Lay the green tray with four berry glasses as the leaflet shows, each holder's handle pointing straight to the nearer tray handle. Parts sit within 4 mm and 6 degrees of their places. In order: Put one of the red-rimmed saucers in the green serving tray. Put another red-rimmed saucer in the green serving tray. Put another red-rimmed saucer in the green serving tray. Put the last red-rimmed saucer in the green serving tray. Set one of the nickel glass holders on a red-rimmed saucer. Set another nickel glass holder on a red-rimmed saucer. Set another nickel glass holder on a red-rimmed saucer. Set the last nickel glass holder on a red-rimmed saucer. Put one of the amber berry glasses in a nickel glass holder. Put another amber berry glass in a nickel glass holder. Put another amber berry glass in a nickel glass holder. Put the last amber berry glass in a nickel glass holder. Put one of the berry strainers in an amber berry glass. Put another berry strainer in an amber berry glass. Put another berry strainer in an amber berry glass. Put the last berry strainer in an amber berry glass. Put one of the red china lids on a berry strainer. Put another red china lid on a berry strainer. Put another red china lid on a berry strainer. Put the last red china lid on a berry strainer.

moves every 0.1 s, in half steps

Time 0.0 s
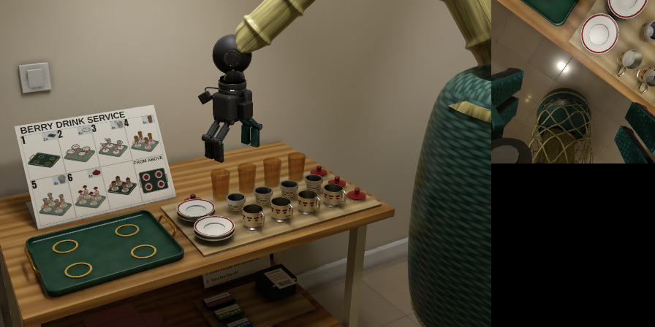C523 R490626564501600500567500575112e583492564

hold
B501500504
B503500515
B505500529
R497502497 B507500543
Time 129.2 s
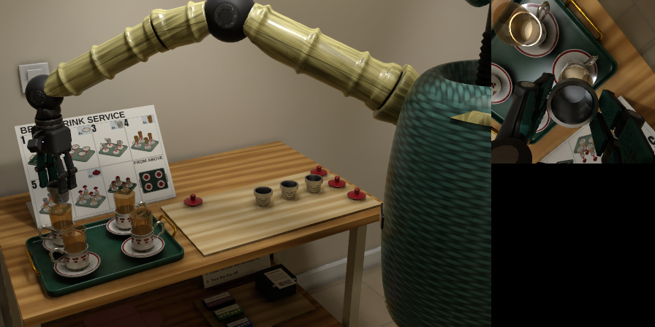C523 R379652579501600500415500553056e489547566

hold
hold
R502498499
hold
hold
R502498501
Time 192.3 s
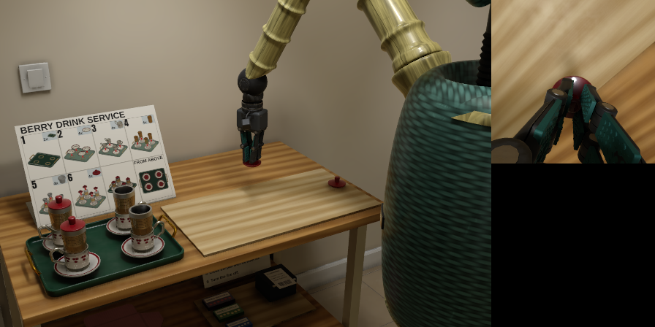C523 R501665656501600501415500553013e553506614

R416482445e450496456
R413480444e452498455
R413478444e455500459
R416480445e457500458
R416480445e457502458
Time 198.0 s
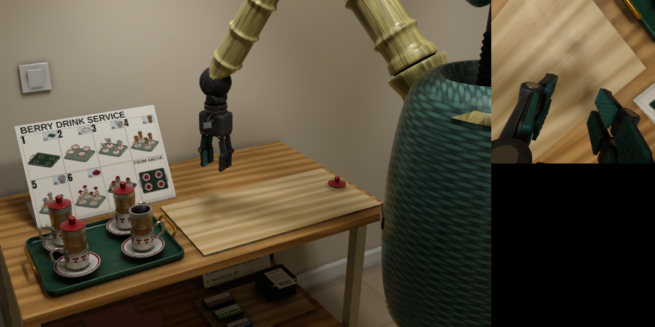C523 R477658629499600500415499553049e539502595

R593514542500500500504e547490534
R595514542e550492536
R597514541499500498503e550494536
R595512542501500498500e549496534
R595514542501502498503e552496535
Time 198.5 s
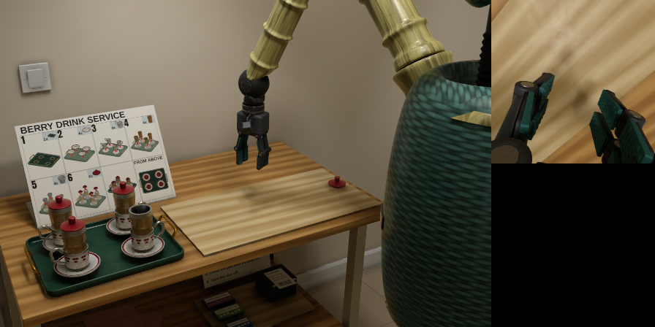C523 R506662642499600500415500553059e553500606

R595514542e549498534
R596514544e551500533
R595514542e553502533
R594512544e555502532
R593512542e554504530
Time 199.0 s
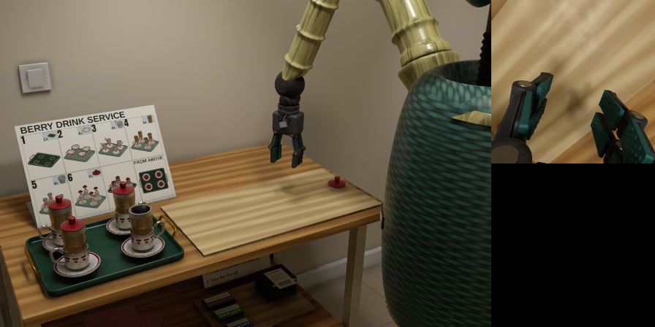C523 R532666654500600500415500553060e570501617

R595514542e554506530
R596514544e558508529
R593516542e556510530
R595522542e557516532
R591528541e551520533
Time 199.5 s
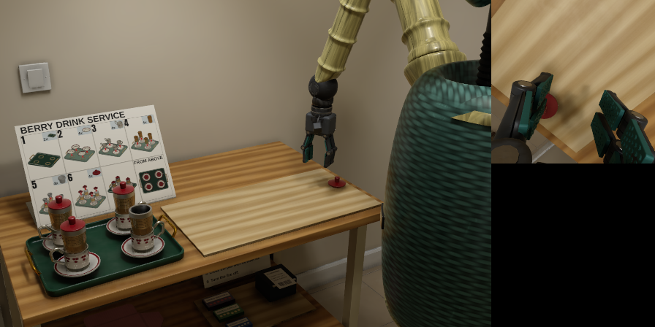C523 R558672666499600500415500553060e587504626

R586536540e544528537
R569538532
R545536520
R524526510
R509510504
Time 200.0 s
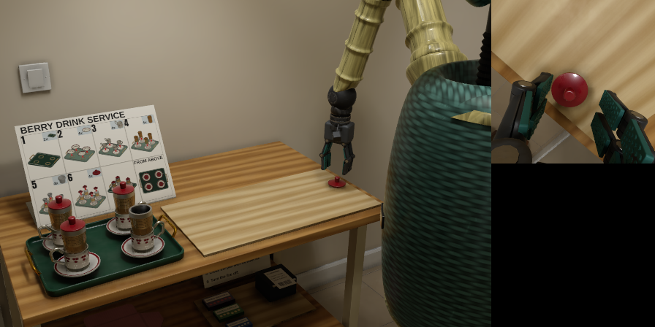C523 R571681672500600500415500553060e596511635

R502500499
hold
hold
R502518501500498500489
R507534502500498500476
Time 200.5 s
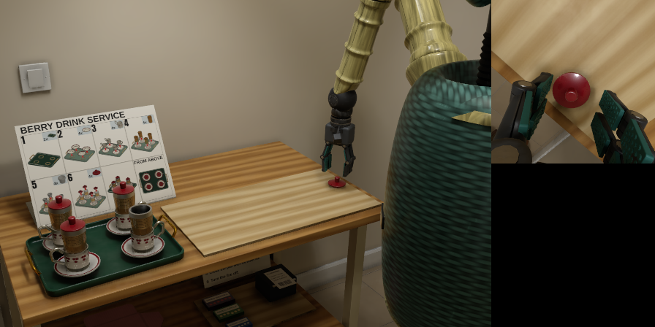C523 R572683673500600500415500553055e595512636

R507540502
R502534501
R499522498
R499510498
R501504496
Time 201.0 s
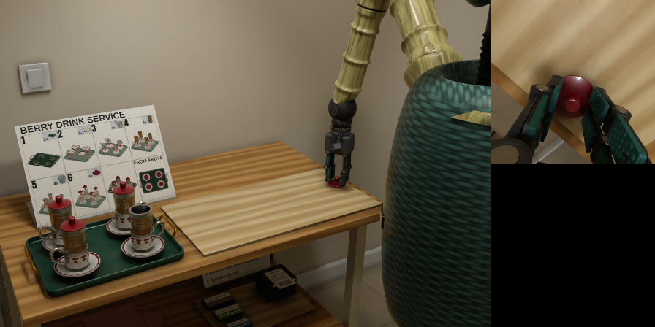C523 R573690673500600500415500553036e593518641

hold
hold
R500498500500500500473
hold
hold
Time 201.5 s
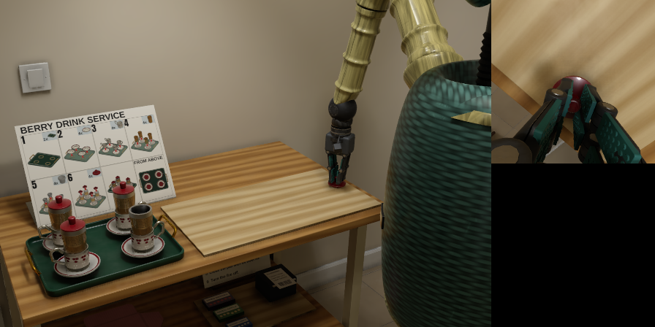C523 R573690673500600500415500553013e593518641

R499500498
hold
R499500498500500500495
hold
R499500498500500500504
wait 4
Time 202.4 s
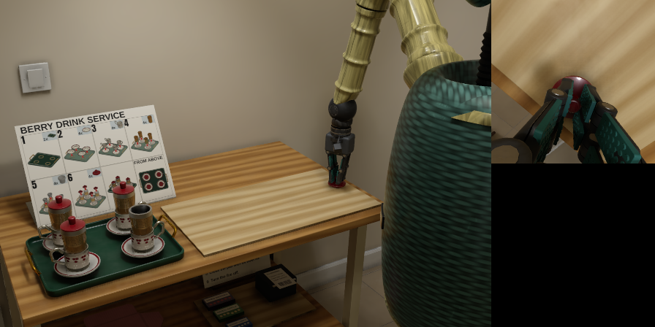C523 R573690673500600500415500553013e593518641

R499488498
R495474495
R479456485
R463444471
R442444458
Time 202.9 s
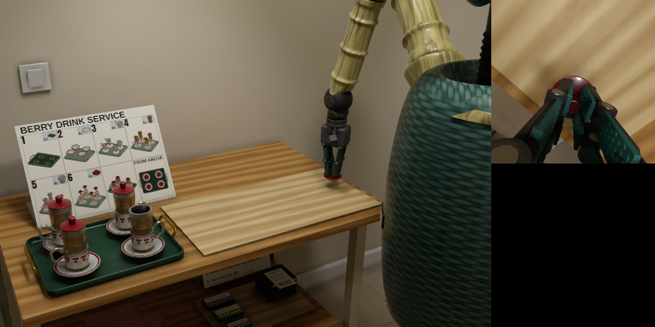C523 R567681669500600500415500553013e592511635

R426450446
R419460442
R419470440
R418476444
R417480442
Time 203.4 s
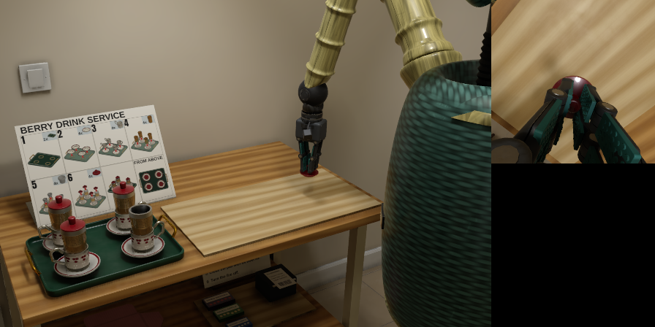C523 R545672653501600501415500553013e576502621

R415480441e442484456
R414480439
R414480439
R414480439
R417480440
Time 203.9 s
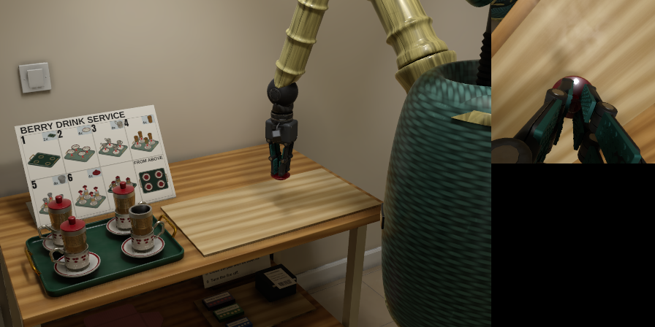C523 R522667636501600501415500553013e560498608

R417480440
R415480441
R413480442
R413480442
R415480441e459496449
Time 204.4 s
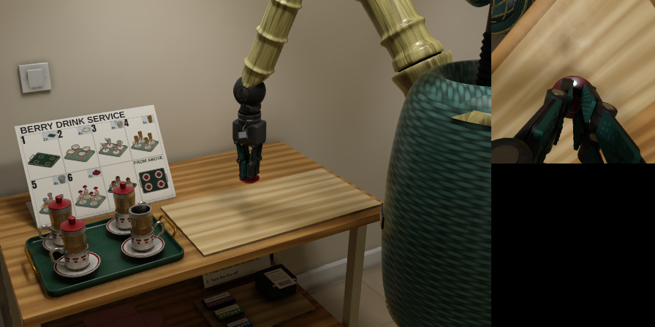C523 R498662620501600501415500553013e547496594

R417480442e461498449
R417480440
R415480441
R415480441
R417480440
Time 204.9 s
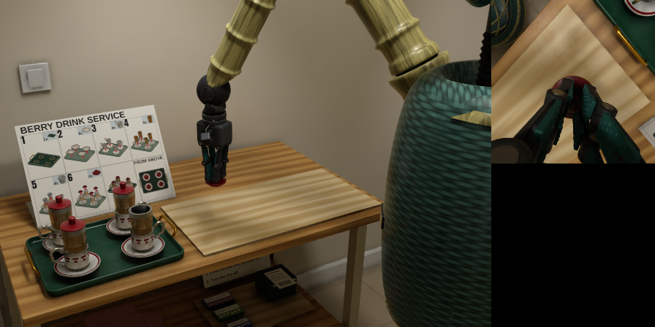C523 R475656603501600501415500553013e536497579

R417480442
R415480441
R415480443
R415482441e464514452
R417486440e464516452
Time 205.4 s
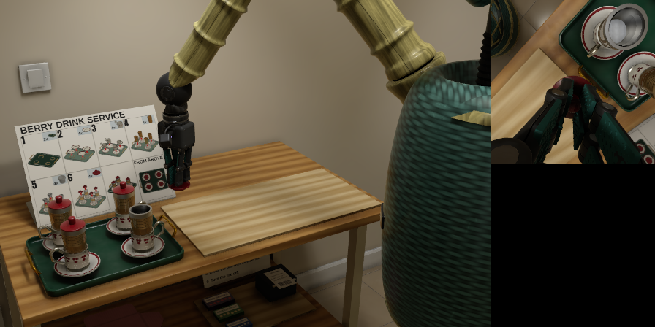C523 R452652587501600501415500553013e526500566

R417490440e463522457
R422498445
R438504457
R456508471
R479506485
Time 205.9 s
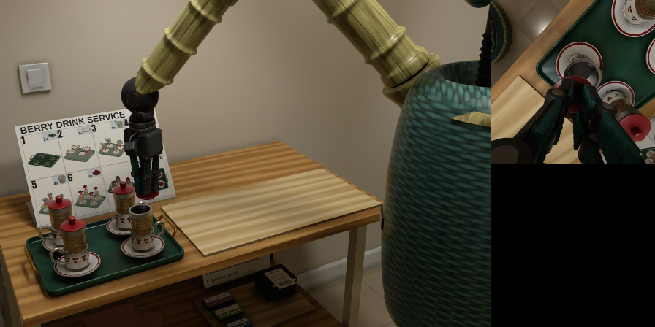C523 R435652575501600500415500553013e517506557

R495502495
hold
R502498499
hold
hold
R490508494
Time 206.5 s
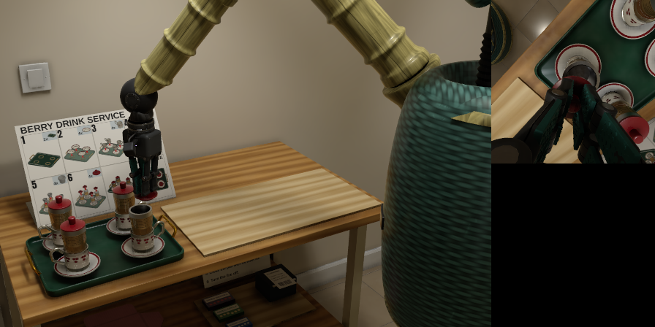C523 R435652575500600500415500553013e516507556

R482518487
R482522487
R487522491
R495522495
R499522498
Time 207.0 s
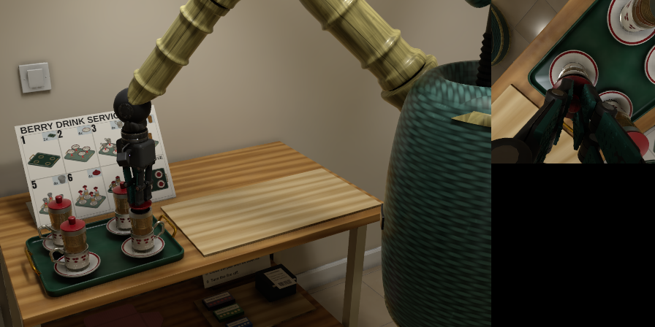C523 R432658572501600500415500553013e511511555

R500520500
R500514500
R500506500
hold
hold
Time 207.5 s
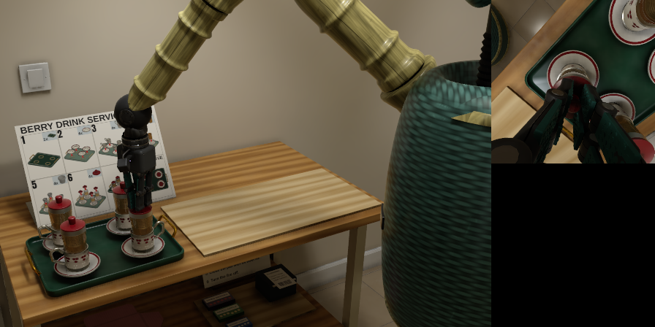C523 R432661573500600500415500553013e510513556

R499502498500502500540
R499502498500502500540
R500500500500500500539
hold
hold
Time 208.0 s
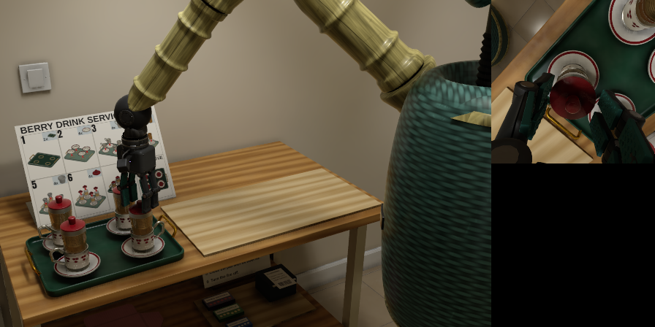C523 R432661572500600500415500553056e510513556

hold
R502492499500500500504
R502480499
R499460498500500500508
R499444498
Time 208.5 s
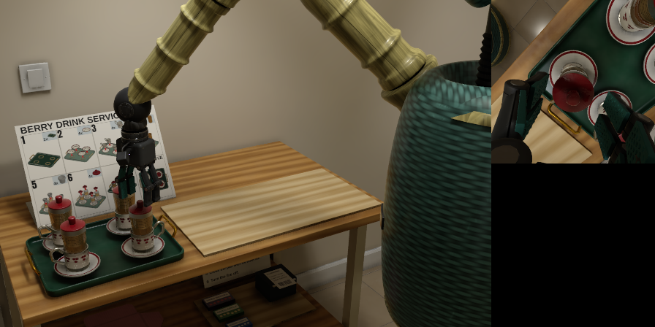C523 R431655572500600500415500553069e512511556

R495434495500500500509e529468484
R484434488
R469444478500500500510
R452462470
R440474463500500500509
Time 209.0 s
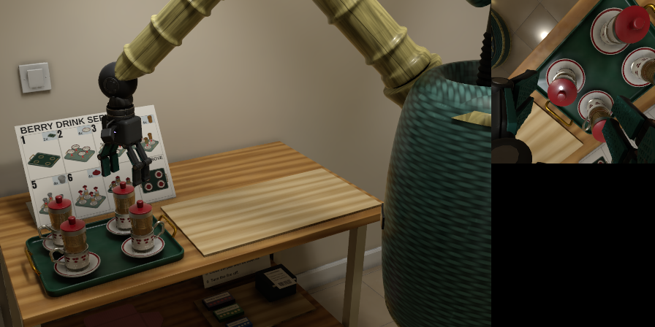C523 R423641567500600500415500553090e516506551

R436482458
R443486460500500500505
R451488468
R467492480
R485496492
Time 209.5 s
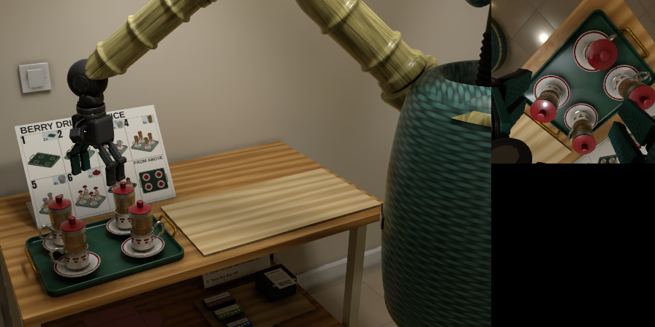C523 R411638559500600500415500553100e510512545

hold
hold
hold
hold
hold
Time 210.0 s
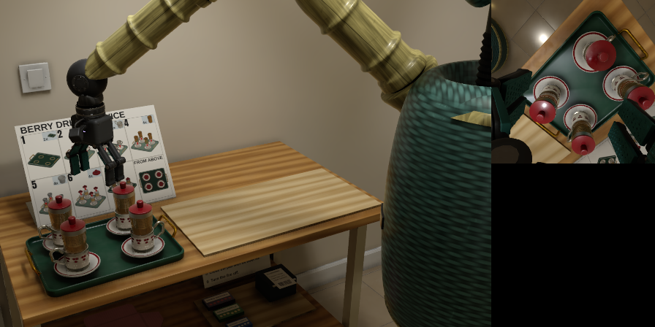C523 R411638559500600500415500553100e510512545

hold
hold
hold
hold
hold
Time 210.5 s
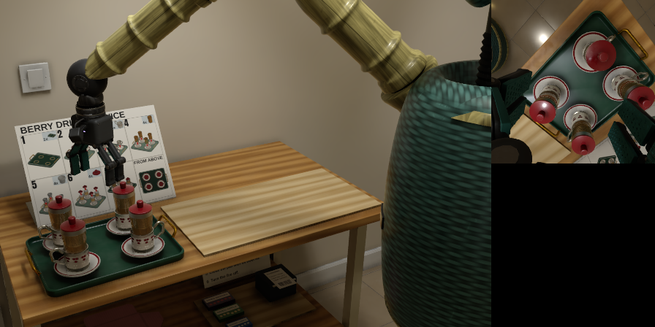C523 R411638559500600500415500553100e510512545

done
